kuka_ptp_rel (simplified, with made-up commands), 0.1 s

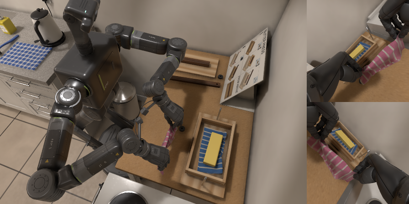R joints 74 74 -69 127 64 -68 43, 425 -277 166, 0 0 -100, 98 20 0, 0, tips 14 37 125, 22 52 126, 3 53 127, -13 47 122, -28 49 109. L joints 85 6 -83 104 48 -93 81, 429 -100 166, 0 0 -100, -98 21 0, 0, tips 14 -39 124, 20 -52 126, 4 -50 125, -13 -47 121, -28 -49 109. Torso joints 317. Base. Camera 561 -573 1045, -25 53 -81, 94 34 -6

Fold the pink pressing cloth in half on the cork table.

R: GRIP(0.0)
